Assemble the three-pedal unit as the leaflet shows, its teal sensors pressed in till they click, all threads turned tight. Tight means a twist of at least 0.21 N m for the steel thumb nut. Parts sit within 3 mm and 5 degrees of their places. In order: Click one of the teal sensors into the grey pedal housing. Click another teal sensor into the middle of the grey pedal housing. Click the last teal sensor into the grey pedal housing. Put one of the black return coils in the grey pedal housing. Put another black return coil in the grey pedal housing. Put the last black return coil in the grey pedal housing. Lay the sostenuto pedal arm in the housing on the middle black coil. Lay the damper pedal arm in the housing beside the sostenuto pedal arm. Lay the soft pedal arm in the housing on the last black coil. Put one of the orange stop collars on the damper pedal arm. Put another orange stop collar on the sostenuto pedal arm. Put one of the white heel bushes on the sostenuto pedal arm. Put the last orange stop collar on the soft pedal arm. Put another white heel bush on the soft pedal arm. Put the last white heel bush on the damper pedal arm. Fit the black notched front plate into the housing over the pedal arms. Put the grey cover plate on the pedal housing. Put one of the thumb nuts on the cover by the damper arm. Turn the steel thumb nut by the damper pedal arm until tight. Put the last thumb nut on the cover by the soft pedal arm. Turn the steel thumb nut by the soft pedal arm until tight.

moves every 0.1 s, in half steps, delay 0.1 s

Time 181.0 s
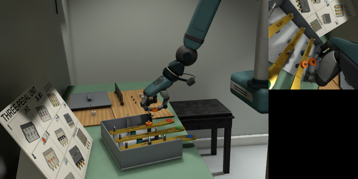C516 R515598509495598521402499480009t517529607i518563608m506544563e587468505

R499548454498492500500
R499534478498496500500
R499514490
hold
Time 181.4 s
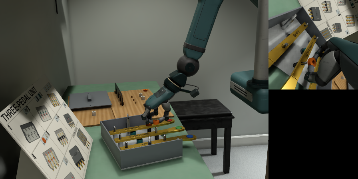C516 R515605499494598520404500473009t517529607i518563608m506544563e581473500

hold
R500506498
R502514498500498502500
R502522500
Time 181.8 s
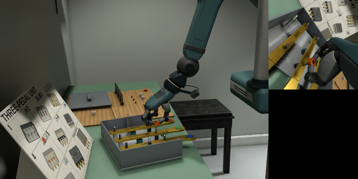C516 R515606499494598520404500472009t517529607i518563608m506544563e581473500

R502526500
R500528500
R500524500
R500516500t501501499i500497499
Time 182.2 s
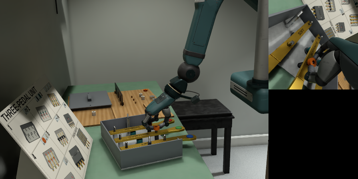C516 R515611498493598520404499472009t517529607i518563608m506544563e577477500

Rm500500502
Rm500500503
Rm500500504
Rt500500499i500498499m500500502
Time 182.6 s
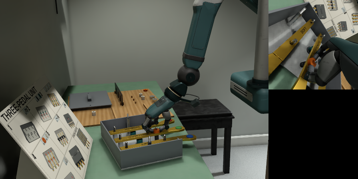C516 R515613498493598520404499472010t518529607i518563608m506544565e575478500

Ri500499500m500500499
Rt500499500i500501500m500500497
Rt500497501i500503500m500500498
Rt499495501i499505500
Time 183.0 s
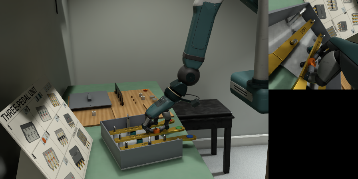C516 R515613498493598520404499472011t517528607i518564609m506544565e575478500

Rt499493500i499508499m500499504
Rt499497499i499505499m500500506
Ri500502499m500500506
Rm500500506
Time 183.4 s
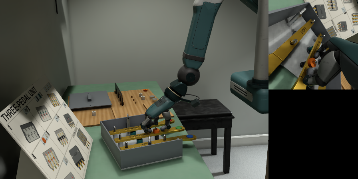C516 R515613498493598520404499472020t517522607i517571608m506543568e575478500

hold
Rm500500503
hold
hold
R496470506500502500500
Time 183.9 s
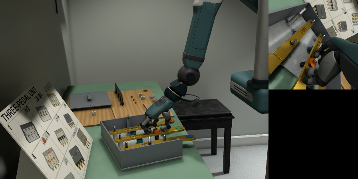C516 R515613498493598520404499472019t516523606i517571607m506544574e575478500

R489442515496508498500
R478434532492520499500t500503499i500498499m500500499
R467446548486528497500t501500500i500500501m500500501
R460466557484534497500t500502500i500498500m500500499
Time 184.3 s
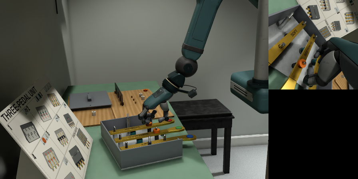C516 R512603502496599517402499481018t516524606i517570607m506544574e582472503

R460482559484534497500t501504499i501496499m500500497
R460496561484534499500t500500501i500499500m500500501
R460502563484534501500t500499500m500500501
R460504563484534503500m500500502
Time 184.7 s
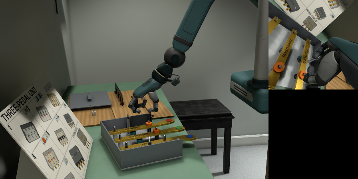C516 R505600512500600507400500502014t517526606i517567607m506544572e581473507

R460504563484534503500t500499500i500501500
R460506563484534505500
R460508563484534505500
R460506565484534507500
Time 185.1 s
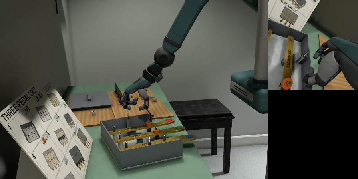C516 R495601525498600494404500529017t517524606i517569608m506544574e576479514

R460506567485534509500
R460508567485534509500
R458508567485534509500
R456506569485534511500
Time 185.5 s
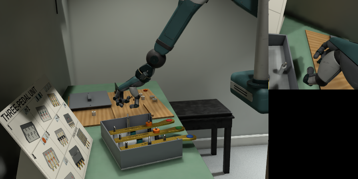C516 R487602536491598484412500548017t517524606i517569607m506544574e573483518

R457506571485532513500
R455508573485532515500
R453510575485532515500
R453510577485532517500
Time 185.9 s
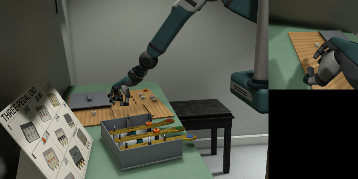C516 R477604550479595477426500567017t517524606i517569607m506544574e569491525

R451510579487530519500
R449510581487530521500
R449514580487528521500
R460528565491522517500
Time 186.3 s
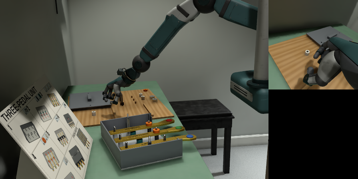C516 R466606565463589473442500582017t517524606i517569607m506544574e565501531

R475538544495514512500
R489530523
hold
hold
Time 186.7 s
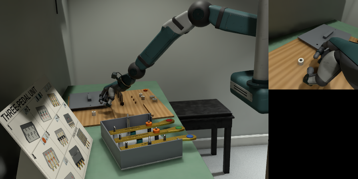C516 R459612574452584474452500588017t517524606i517569607m506544574e562513536

R502498502
hold
hold
R482506495500498500500
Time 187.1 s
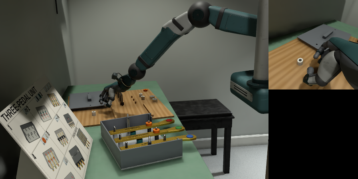C516 R460612575452584474452500588017t517524606i517569607m506544574e563513536

R463514492500496500500
R451524491500496500500
R451530491500496500500
R464536494
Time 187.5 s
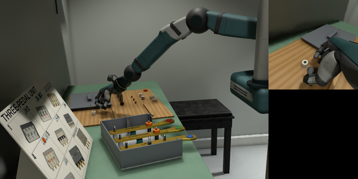C516 R452615573453584473450500587017t517524606i517569607m506544574e559524535

R478536495
R492524499
hold
hold
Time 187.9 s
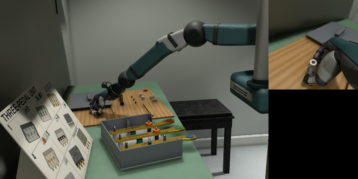C516 R448621572453584472449500586017t517524606i517569607m506544574e558531534

Rt501505500i501495500
R500500500
Ri500495500
Rt500502500i500495500
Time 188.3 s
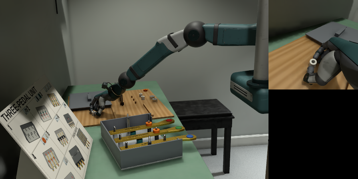C516 R448621573453584472449500586012t517527606i518566608m506544574e558531535

Ri500495500
Rt500502500i501495500
Rt500503500i501495500
Ri500498500
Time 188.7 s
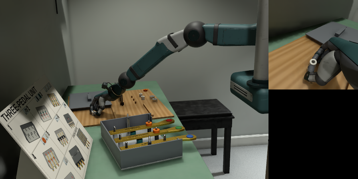C516 R448621572453584472449500586007t518530607i518560608m506544574e558531534

Rt500501499i500499499m500500499
Rt500503498i500497498m500500497
hold
Rt501504498i501495498m500500497
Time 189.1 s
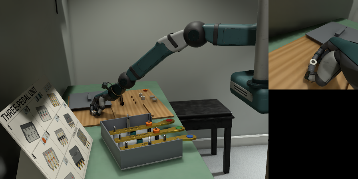C516 R448621572453584472449500586006t517531606i518560608m506544573e558531534

Rm500500497
Rm500500497
Rm500500497
R500496500m500500497
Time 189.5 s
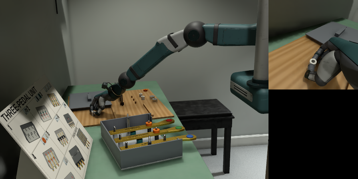C516 R448621572453584472449500586005t519532606i518560608m507544569e558531535

R500474498
R503452492500498500500t499503499m500500497
R517448459500494500500
R531458424500492500500
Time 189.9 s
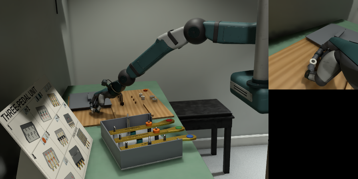C516 R449615571453584472449500586005t518532607i518560608m507544565e559522533

R538468401500488500500m500501498
R539474393500486500500
R541476391500486498500
R541478389500486498500
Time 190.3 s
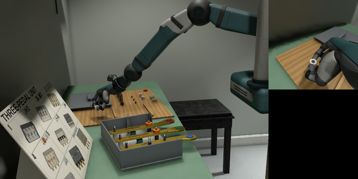C516 R457608552455584469442499581005t518532607i518560608m507545563e561505525

R541478389500486498500
R541478389498484498500
R541476387498484498500
R541478387500484500500
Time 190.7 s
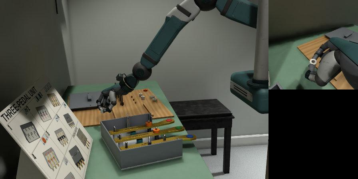C516 R464604533458584465435500576005t518532607i518560608m507545563e564496518

R541478387500482500500
R541478387500482500500
R539478387500482498500
R539482389500482498500
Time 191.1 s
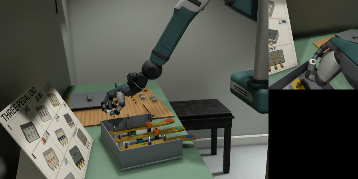C516 R474599509463584460425499566005t518532607i518560608m507545563e569485507

R537494395500482498500
R532510408498484500500
R522530432498488500500
R513544459
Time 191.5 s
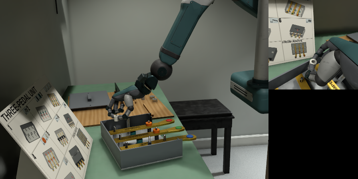C516 R481598491468584456419500558005t518532607i518560608m507545563e571483501

R507534480500496500500
R501514492500498500500
hold
hold
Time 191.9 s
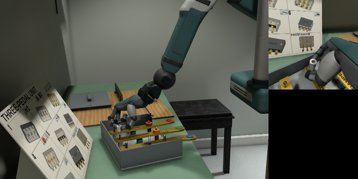C516 R483605486470584455417500555005t518532607i518560608m507545563e568486498

R502506500500498504500
R502512498502498506500
R502520498
R500526500
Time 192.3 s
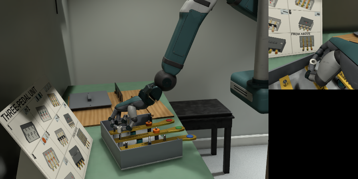C516 R483606486468583455416497554005t518532607i518560608m507545563e567488498

R502528500500500502500
R500524500
R500514500
hold
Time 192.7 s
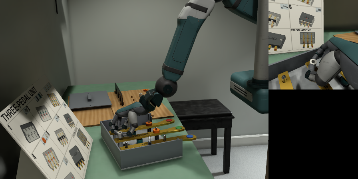C516 R483611486468583455416497554005t518532607i518560608m507545563e565491498

hold
Rt500502498i501496498
Rt500501499i500499499
Rt500499500i500501500
Rt500496500i500503500
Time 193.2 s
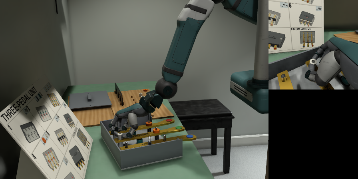C516 R483612486468583455416497554005t518532607i518560608m507545563e565492498

Rt500494501i500505500
Rt500493501i499508499m500499505
Rt500497500i499505500m500498507
Rm500498508
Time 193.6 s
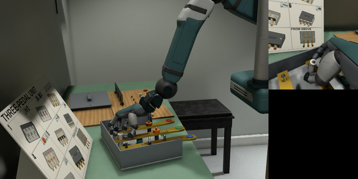C516 R483612486468583455416497554015t518525607i518567608m507544566e565492498

Rm500500506
Rm500501504
hold
hold
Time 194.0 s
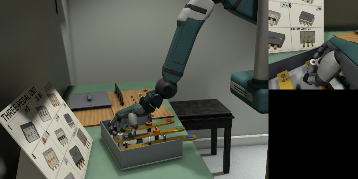C516 R483612486467583455416497554015t518526607i517568608m507543573e565492498

R500480500t499496500i499505500m500500501
R500458500
R502448500
R502456500
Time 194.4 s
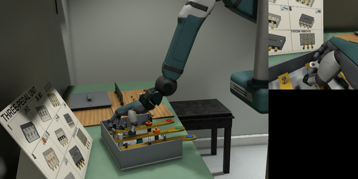C516 R483606486467583455416497554021t517522607i517572608m507544574e568487498

R500474500
Ri500500499
R500498500
hold
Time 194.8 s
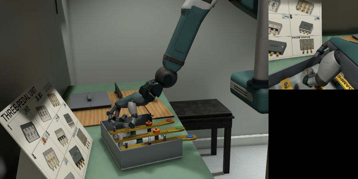C516 R483602486468583455416497554022t517522607i517573607m507544574e570485498

B501500501
B509500509
B521500521
R500500502 B529501529
R500500502 B525501525
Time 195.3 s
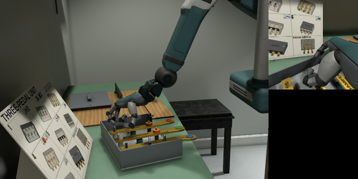C516 R483602485469583454414497551022t517521607i517573607m507544574e569485502

hold
R502500496
hold
hold
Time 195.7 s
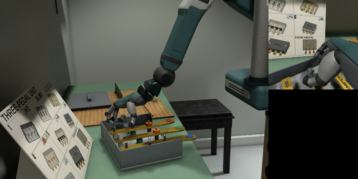C516 R482602485471583453413497548022t517521607i517573607m507544574e568485503

hold
R500498500
hold
hold
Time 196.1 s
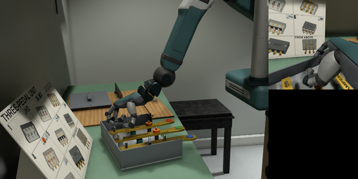C516 R482602485471583453413497549022t517521607i517573607m507544574e568485503

hold
hold
R506500526502504498500
R512500553504506498500
R517500581506510496500
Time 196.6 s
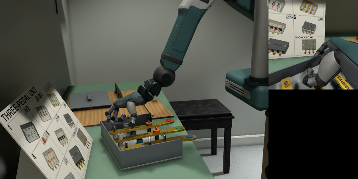C516 R483602488471584454413497550022t517522607i517573607m507544574e569484505

R521500599508512495500
R523500609510514493500
R523500613510514493500
R523500613508514493500
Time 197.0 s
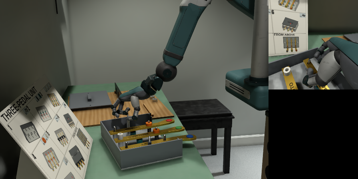C516 R487602508470587461418497557022t517522607i517573607m507544574e571481514

R523502613508514493500
R524500615509514491500
R522500615509514491500
R522500615508514493500
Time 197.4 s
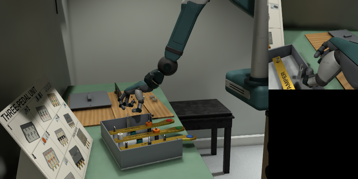C516 R491602531471590469423498564022t517522607i517573607m507544574e573480524

R524502615508514493500
R526500617507512491500
R524500617507512491500
R524500615507512491500
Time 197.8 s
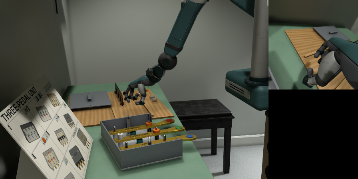C516 R496602554473593476430498571022t517522607i517573607m507544574e576480533

R524502615507510491500
R524500615507510491500
R524500617507510491500
R526500615507508491500
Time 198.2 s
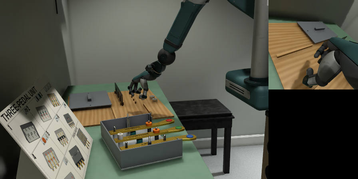C516 R500603576477596482435499576022t517522607i517573607m507544574e578482543

R526500615507508491500
R526500615507508491500
R526500615507506491500
R524500615507506491500
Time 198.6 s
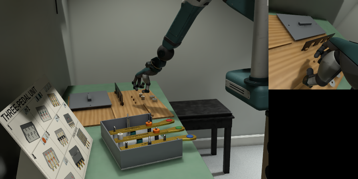C516 R504603596482597487439499579022t517522607i517573607m507544574e580485550

R524502615505506492500
R524502615505504492500
R526500615507502491500
R526500615507502491500
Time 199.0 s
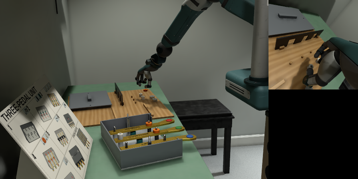C516 R508603619488599491442500581022t517522607i517573607m507544574e582492559

R526500615505502492500
R523500613505502492500
R523500613507500491500
R523502611508500493500
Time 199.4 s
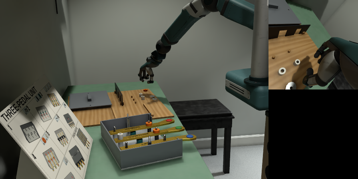C516 R513603642494600495443501582022t517522607i517573607m507544574e584501569

R523506607508500493500
R519522583506498494500
R514534555
R508526528
